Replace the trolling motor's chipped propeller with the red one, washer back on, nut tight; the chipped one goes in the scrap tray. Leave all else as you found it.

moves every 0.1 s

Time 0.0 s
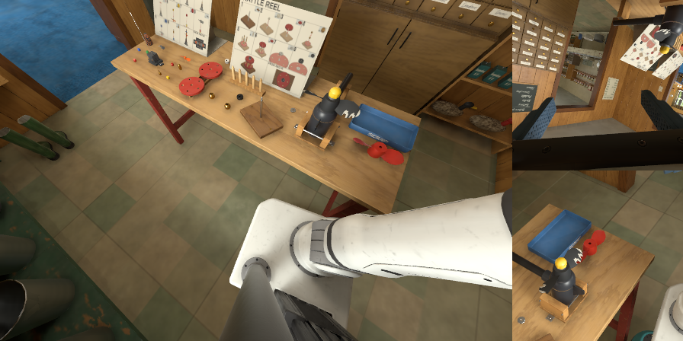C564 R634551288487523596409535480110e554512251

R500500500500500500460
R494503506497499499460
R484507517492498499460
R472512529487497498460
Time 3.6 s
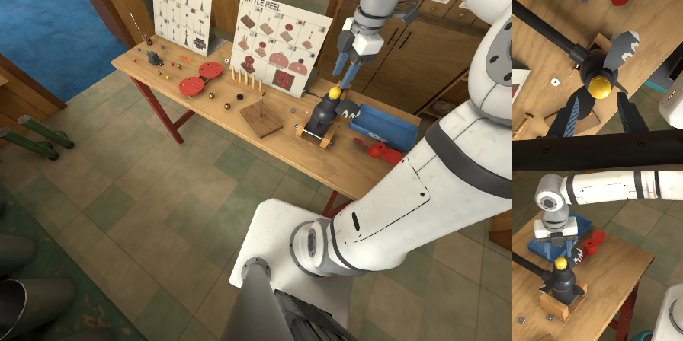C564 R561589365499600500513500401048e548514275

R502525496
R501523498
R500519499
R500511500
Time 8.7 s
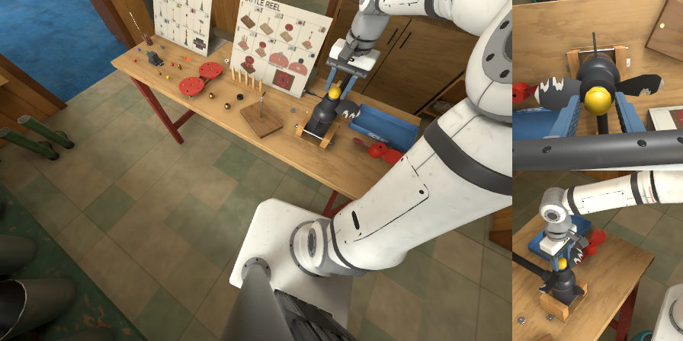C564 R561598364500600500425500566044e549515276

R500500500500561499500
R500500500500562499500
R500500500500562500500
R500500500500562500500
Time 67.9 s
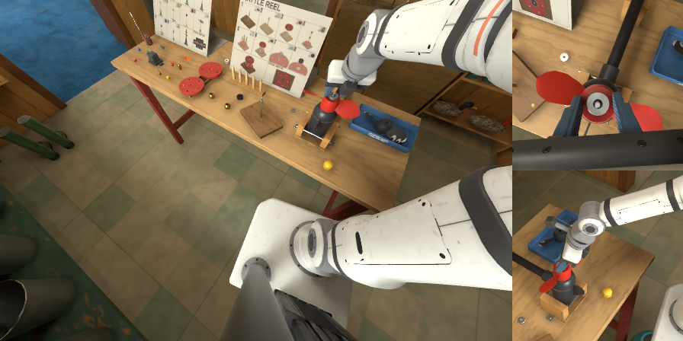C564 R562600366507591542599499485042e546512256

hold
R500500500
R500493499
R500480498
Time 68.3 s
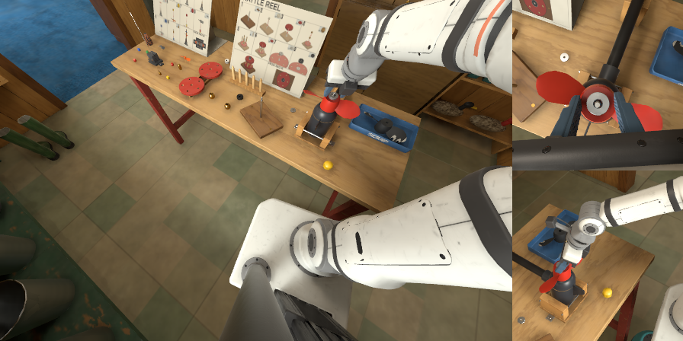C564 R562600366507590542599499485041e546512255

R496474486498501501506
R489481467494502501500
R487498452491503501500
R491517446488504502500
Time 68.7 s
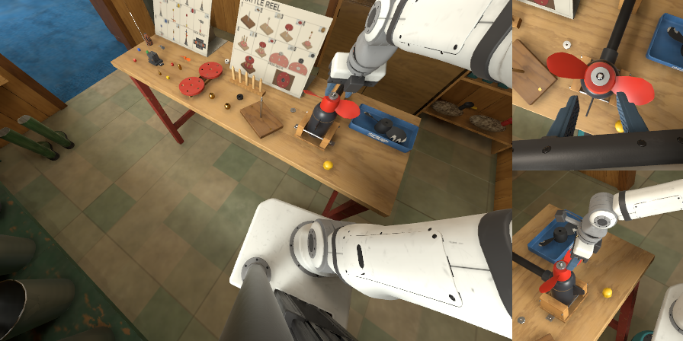C564 R558592354507593536599499483047e544512244

R499535452487505503500
R509549464487505503500
R515558474488504503500
R517560478488504503500
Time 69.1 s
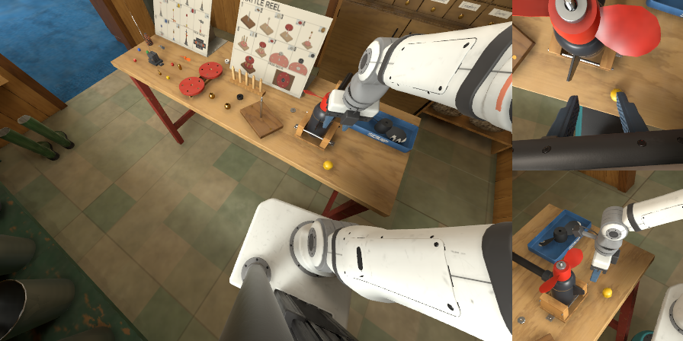C564 R560608339505598521597500477047e544512245

R517558479489504503500
R516554479490504502500
R514547482492503502500
R511537486493503502500
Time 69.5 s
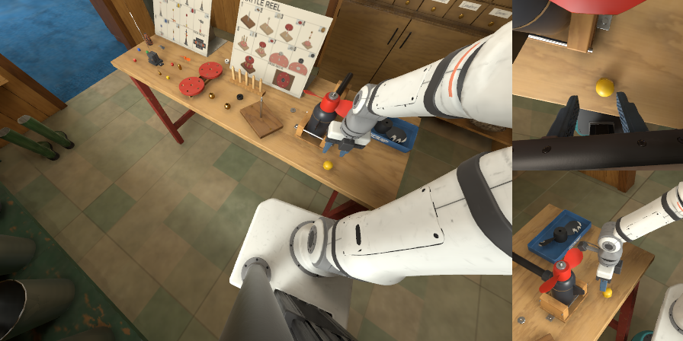C564 R566632330501600505596500472047e548512262

R507524491495502501500
R503510496
hold
hold
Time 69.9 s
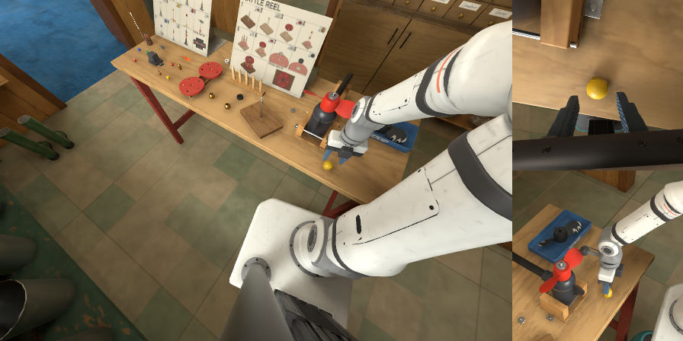C564 R569641327500600499595500470047e550513268

hold
R500511501
R500522501501500500500
R500526500
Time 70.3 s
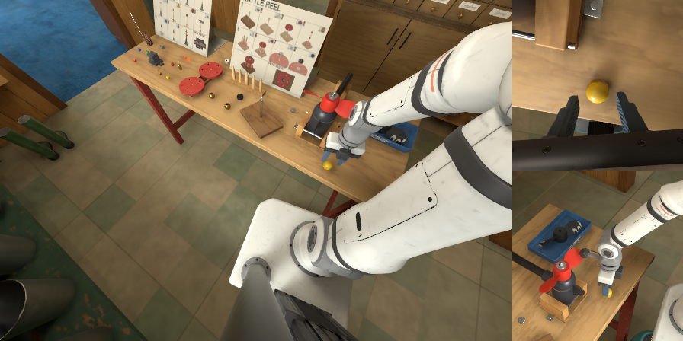C564 R569645327500600500595500470047e551514272

R500521500
R500512500
R500505500
hold
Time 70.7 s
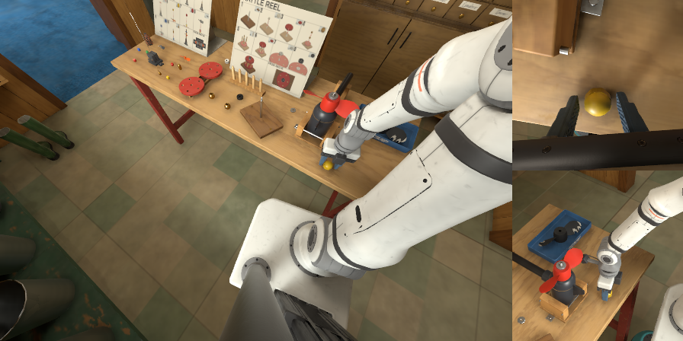C564 R569651327500600500595500470047e553515278

R500500499500500500460
R500499500500500500460
R500499500500500500460
R500500500500500500460
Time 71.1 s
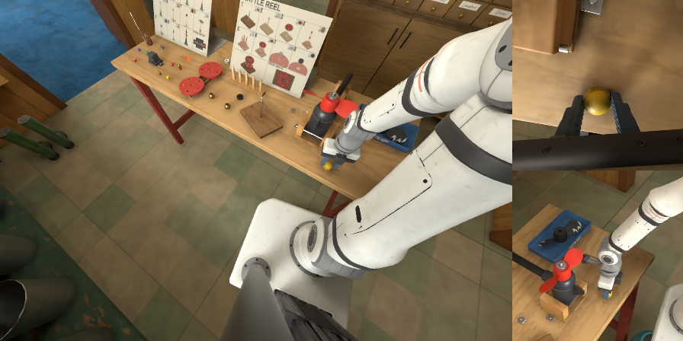C564 R569651327500600500595500470033e553515278

hold
hold
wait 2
R499487501500498500500
R498474500500494500500
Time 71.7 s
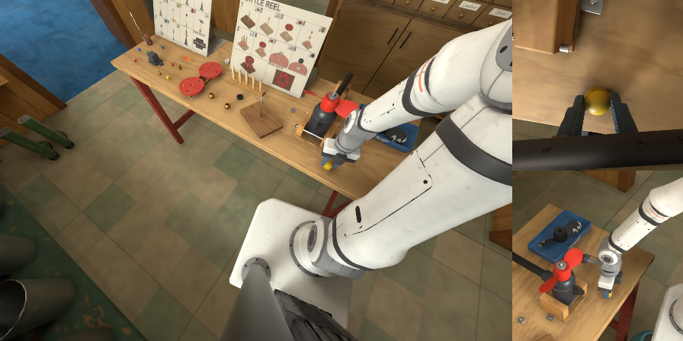C564 R569649327500600500596500470032e552515276

R493462499500481500500
R488457499500468500500
R485453499500459500500
R483453499500455501500
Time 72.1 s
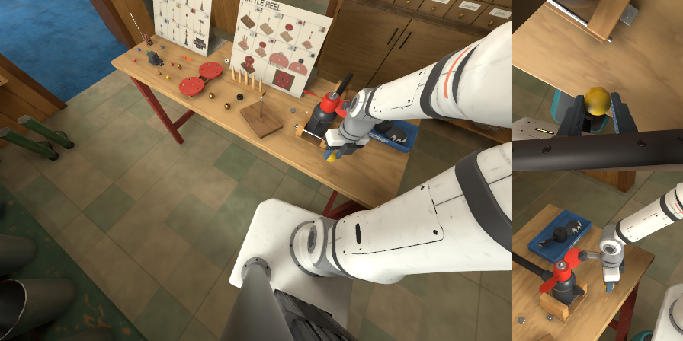C564 R564632327500600501599499511032e547512259

R483453501499453501500
R484455503499453500500
R485457508500453500500
R486458513500453501500
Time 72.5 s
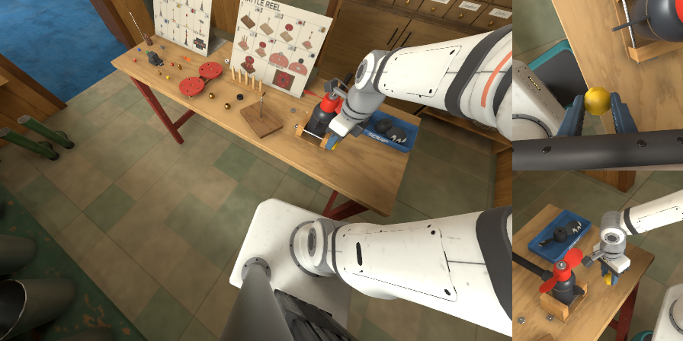C564 R558612328500600501570499572032e544512246

R488460519499453501500
R489462524499453500500
R490464530500453500500
R492466534500453501500
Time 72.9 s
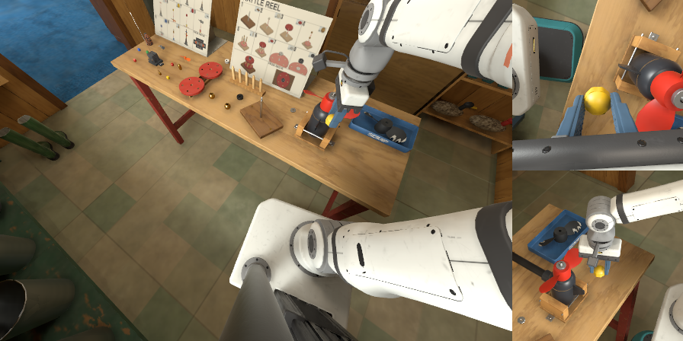C564 R553598336500600500517500599032e545512249

R494469536500453501500
R497474536500453501500
R504486535500453501500
R513498534501453501500
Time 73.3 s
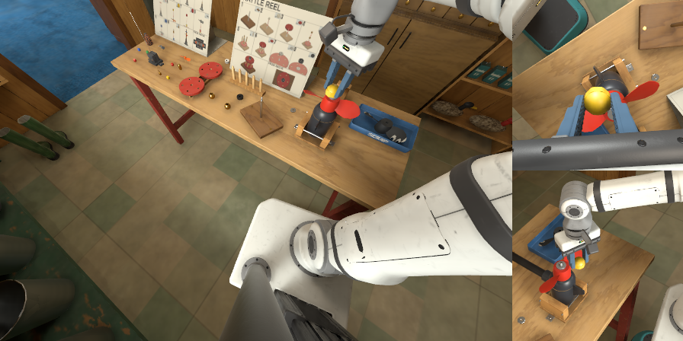C564 R552585352500600499443500582032e546512262

R521510532501456500500
R523517528501460500500
R517520519500472500500
R510518510500485500500
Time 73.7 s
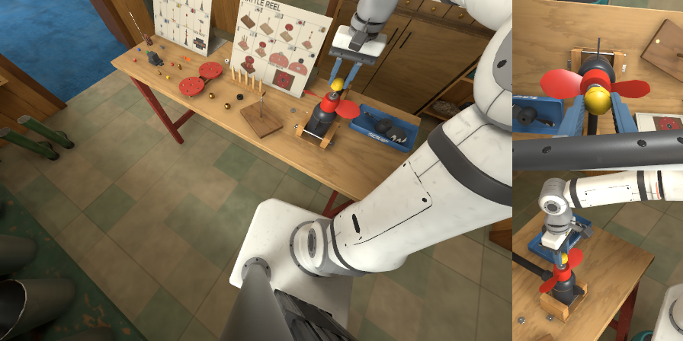C564 R560591364500600500408500540032e548514274

R503511502
hold
R500500500
hold
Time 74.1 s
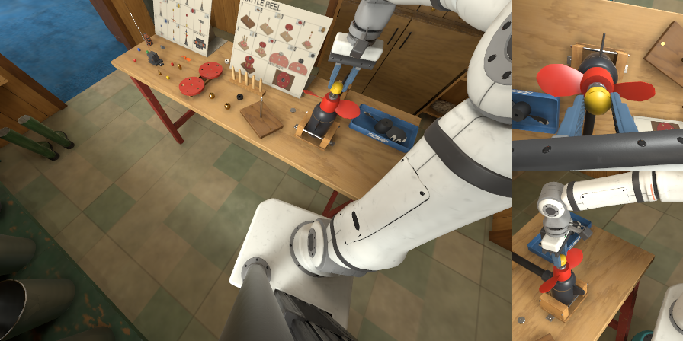C564 R561594365500600500407500536032e548514275

hold
R501503499
R501507499
R501509500
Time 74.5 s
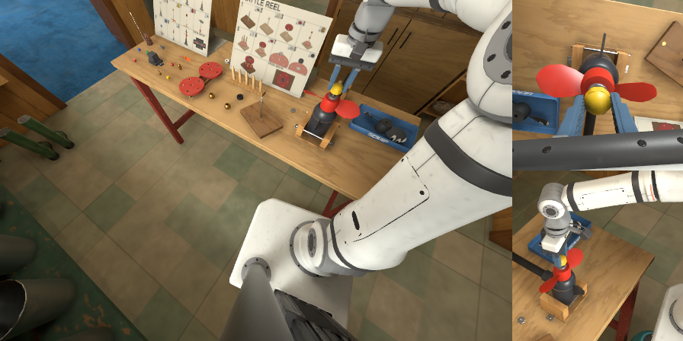C564 R561595364500600500407500536032e549515276

R500508500
R500505499
R500502500
hold
hold
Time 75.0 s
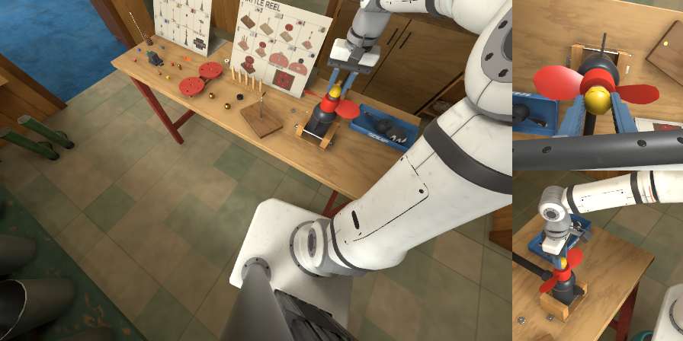C564 R561597365500600500407500536032e549515276

R500502500500525500500
R500502500500550500500
R500502500500561499500
R500502500500562499500
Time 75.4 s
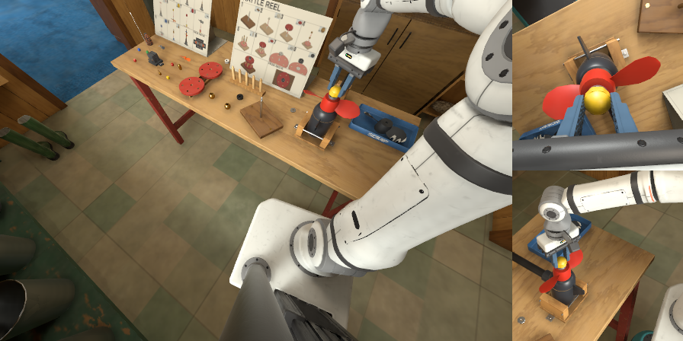C564 R561597365500600500449500586032e549515276

R500502500500562499500
R500502500500562500500
R500502500500562499500
R500502500500563499500
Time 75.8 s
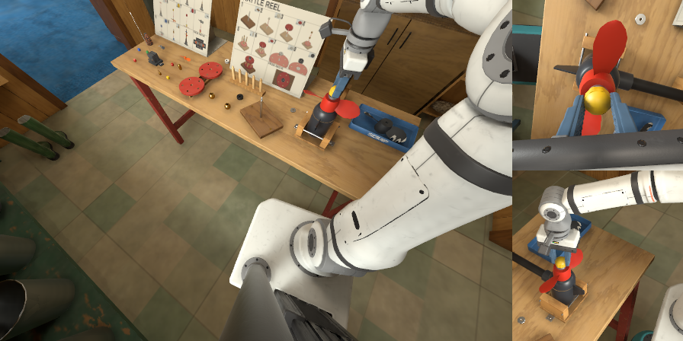C564 R561597364500600500536500593032e549515276

R500502500500563500500
R500502501500563500500
R500502501500562499500
R500502501500562499500
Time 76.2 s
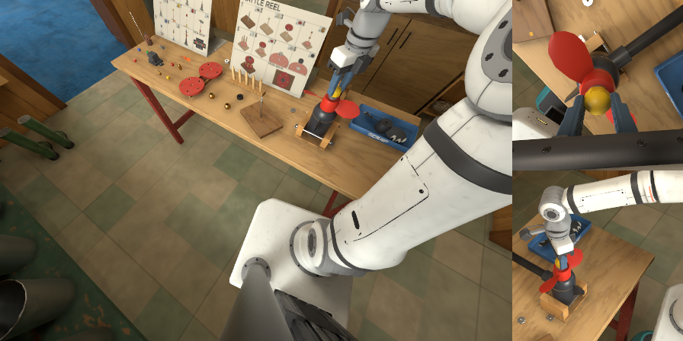C564 R561597364500600500595500530032e549515276

R500502501500563499500
R500502501500563499500
R500502501500562499500
R501502501500562499500
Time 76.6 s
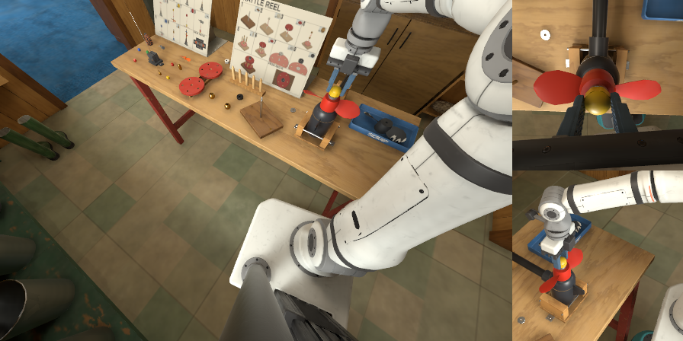C564 R561597365499600500583501444032e549515276

R501502501500563499500
R501502501500563499500
R501502501499562499500
R501502500499562499500
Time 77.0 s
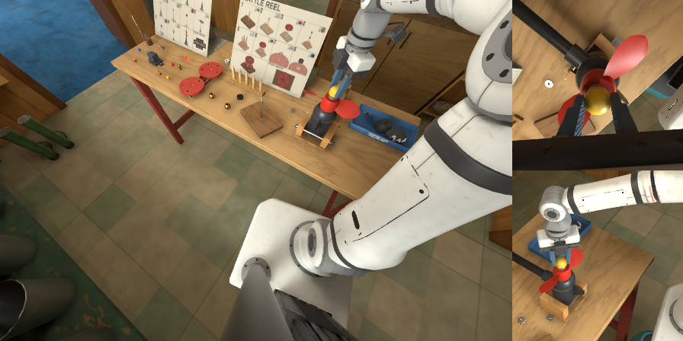C564 R561597365499600500508500400032e549515276

R501502500499563499500
R501502500499563499500
R501502500499562499500
R501502500500562499500
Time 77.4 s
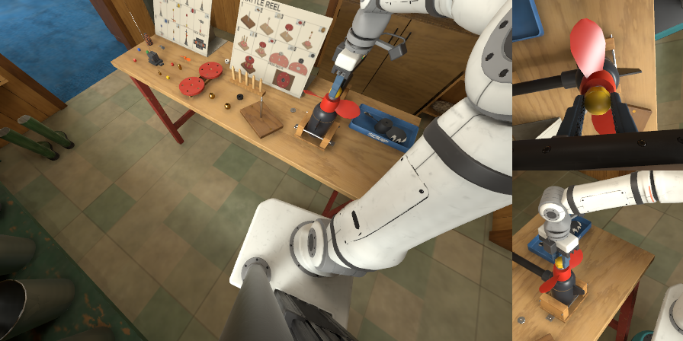C564 R561597364500600500427500432032e549515276

R501502500500563499500
R501502500500559499500
R501502500500537499500
R501502500500515500500
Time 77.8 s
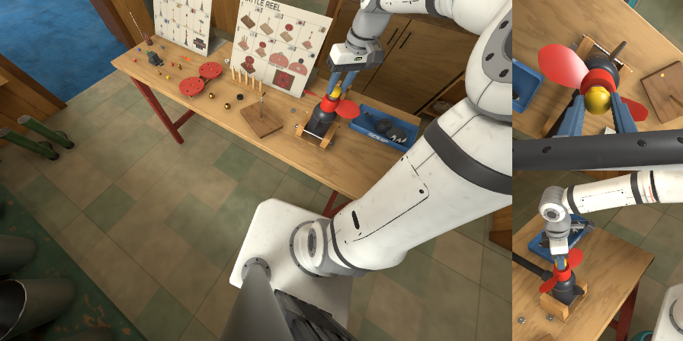C564 R561597365500600500401500490032e549515276

hold
hold
R500502500500500500512
hold
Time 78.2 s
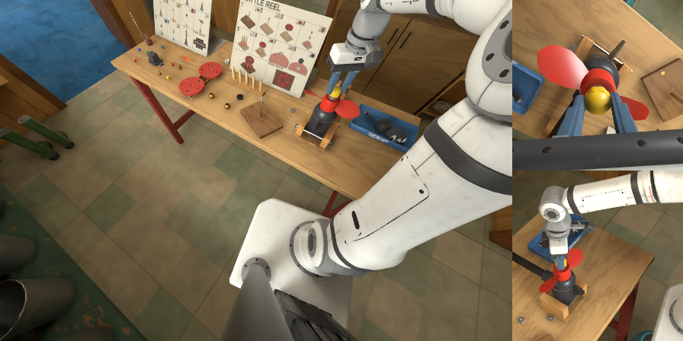C564 R561598364500600500400500492036e549515276

hold
hold
R501499500500496500500
R500500500500475500500
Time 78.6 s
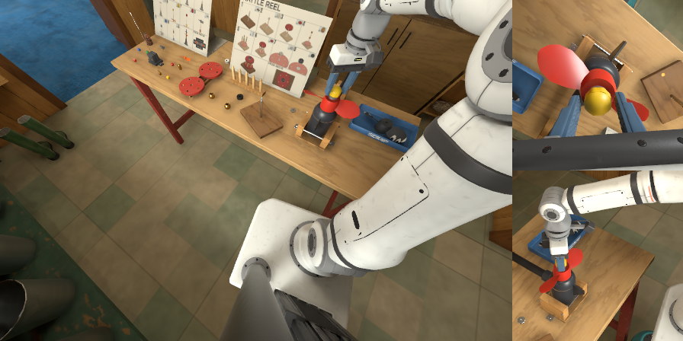C564 R561598364500600500401500487044e549515276

R500500500500452500500
R500500500500441500500
R500499500500439500500
R500500500500438500500
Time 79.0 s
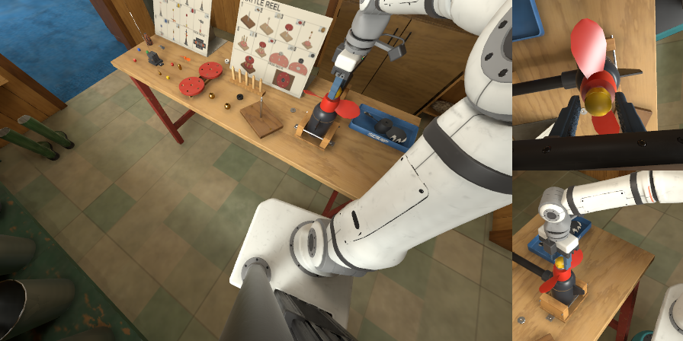C564 R561598364500600500444500417044e549515276

R500500500500438501500
R500500500499438501500
R500499500500439500500
R500500500500439500500
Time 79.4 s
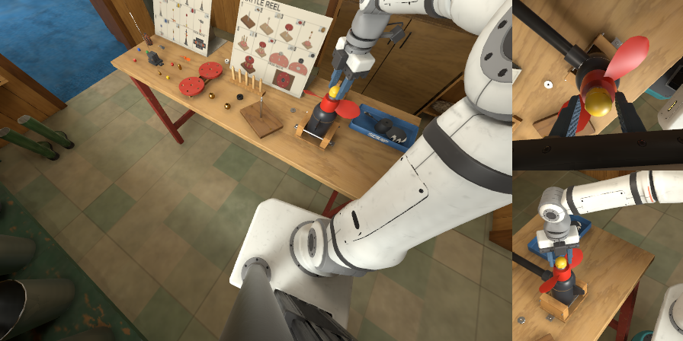C564 R561598364500600500520500402044e549515276

R500500499500438501500
R500500500500438501500
R500500500500438500500
R500500500500438500500
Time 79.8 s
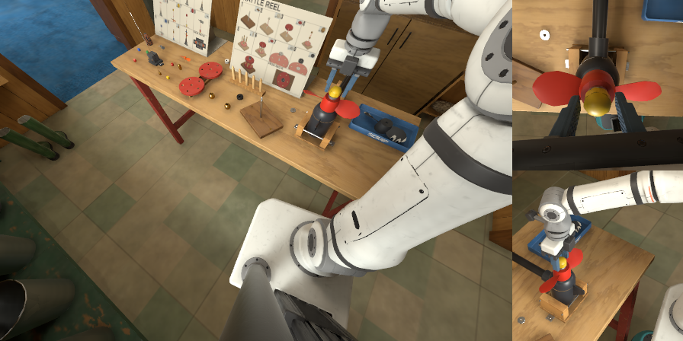C564 R561598364500600500594500465044e549515276

R500500500500438500500
R500500500500439500500
R500499499500439500500
R500499500499438500500
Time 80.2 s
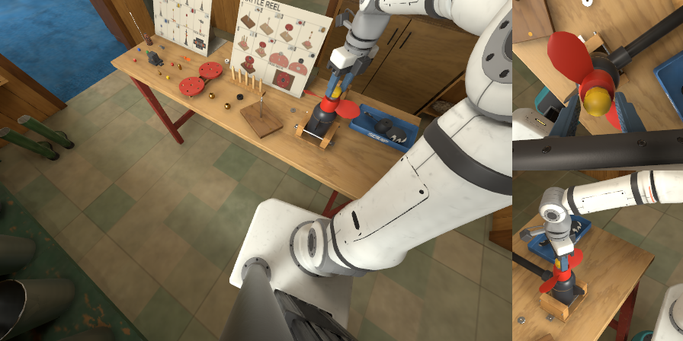C564 R561598364500600501591500541044e549515276

R500500500499438501500
R500500500500438501500
R500500500500439501500
R500500500500439500500
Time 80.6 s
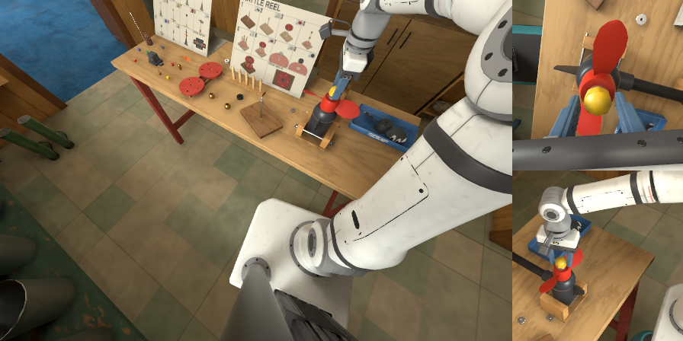C564 R561598365500600500514500599044e549515276

R500500500500442500460
R500500500500463500460
R500499500500486500460
R500500500
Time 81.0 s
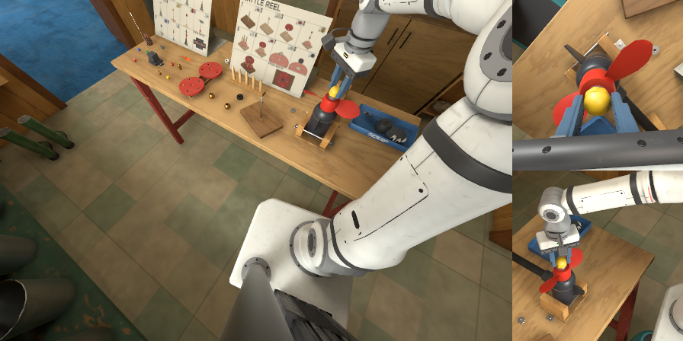C564 R561598364500600500470501595034e549515276

R500500500500500500466
hold
R500500500501504500500
R500500500501525500500
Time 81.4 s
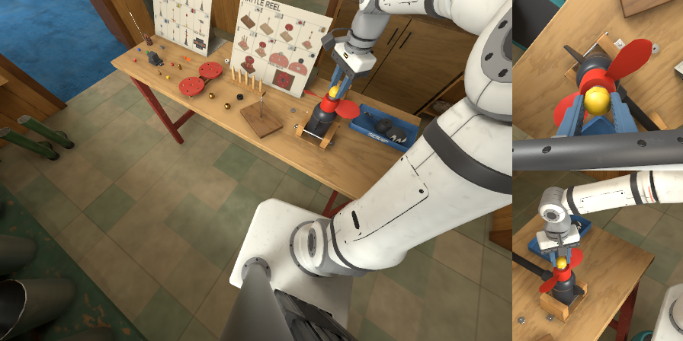C564 R561598364500600500472500596033e549515276

R500500500500548500500
R500500500500560500500
R500500500500562500500
R500500500500562499500
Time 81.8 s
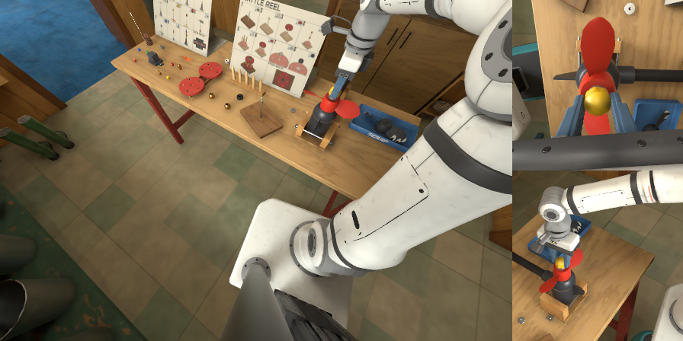C564 R561598364500600500557500582033e549515276

R500500500500561499500
R500500500500561499500
R500500501500562499500
R500500501500562499500
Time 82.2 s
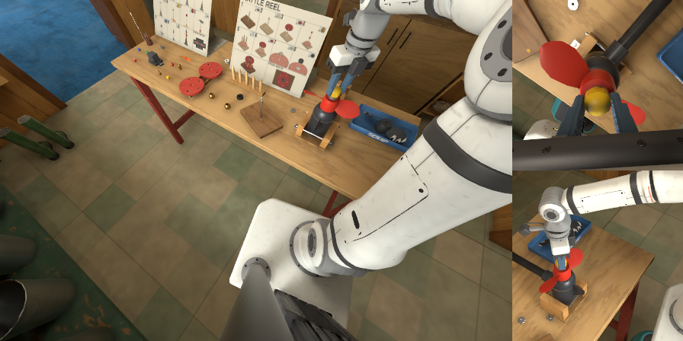C564 R561598364500600500600501507033e549515276

R500500501500562499500
R500500501500562499500
R500500501500562498500
R500500501500562498500
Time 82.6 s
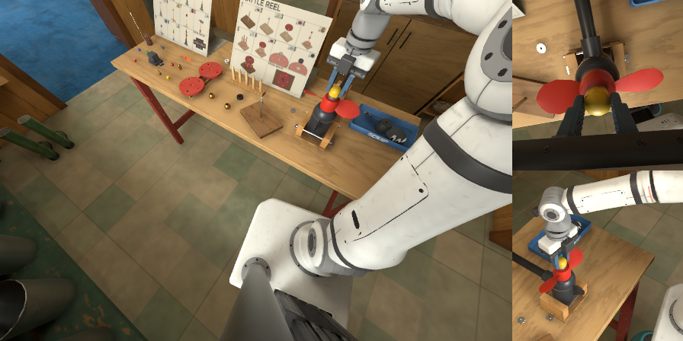C564 R561598364499600500567500426033e549515276

R501500500500562498500
R501500500500562499500
R501500500500561499500
R501500500499561499500
